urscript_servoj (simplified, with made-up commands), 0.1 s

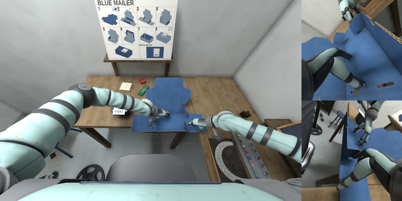R joints 15 68 -48 111 81 -40 -15, 332 -265 34, -2 -3 -100, 52 85 -3, 61, tips 13 -11 103, 13 88 104, 5 37 63. L joints 72 19 -106 78 60 -19 32, 406 -70 13, 1 -2 -100, -32 95 -2, 81, tips 13 7 102, 18 -88 105, 4 -90 105. Torso joints 359. Base. Head 0 52. Camera 80 -1 661, 59 0 -80, 0 -100 0
right: servoj([0.2564, 1.1915, -0.8442, 1.9315, 1.4189, -0.7040, -0.2560])
right: rq_move(63)
right: set_thumb([0.013, -0.011, 0.103])
right: set_index([0.013, 0.088, 0.104])
right: set_middle([0.005, 0.037, 0.063])
left: servoj([1.2584, 0.3325, -1.8478, 1.3572, 1.0537, -0.3336, 0.5575])
left: rq_move(0)
left: set_thumb([0.013, 0.007, 0.102])
left: set_index([0.018, -0.088, 0.105])
left: set_middle([0.004, -0.090, 0.105])
set_torso([0.359])
set_base([0.000, 0.000, 0.0000])
set_head([0.0008, 0.9064])

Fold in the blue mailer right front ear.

right: servoj([0.3333, 1.1372, -0.8965, 1.8599, 1.6583, -0.7727, -0.6030])
right: rq_move(61)
right: set_thumb([0.013, -0.010, 0.103])
right: set_index([0.013, 0.091, 0.104])
left: servoj([1.2753, 0.3065, -1.8901, 1.3305, 1.1061, -0.3207, 0.5359])
left: rq_move(5)
left: set_thumb([0.012, 0.006, 0.102])
left: set_index([0.018, -0.089, 0.104])
left: set_middle([0.005, -0.084, 0.107])
set_base([0.000, 0.000, 0.0003])
